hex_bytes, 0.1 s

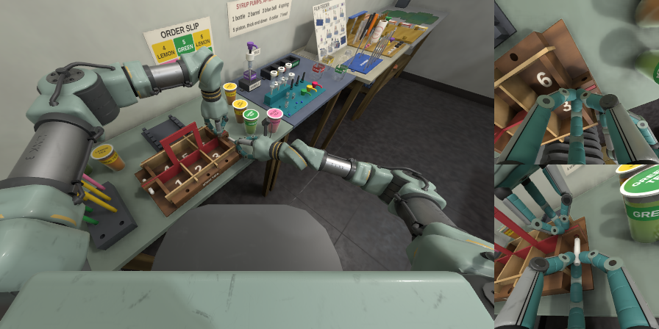R -30 467 436, -78 35 51, 53 80 27, 7, tips 0 -11 146, 11 6 146, -10 5 146. L -110 445 478, 0 100 1, 70 0 72, 0, tips 0 6 146, 5 -4 147, -6 -4 146. Base. Head 0 54. Camera 513, 0 81 59, 100 0 0

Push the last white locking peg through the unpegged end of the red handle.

8017F781A7F87E17E8FFF800800800800800800800800800800800800800800800FFF800800800800800800800800800800800800800800
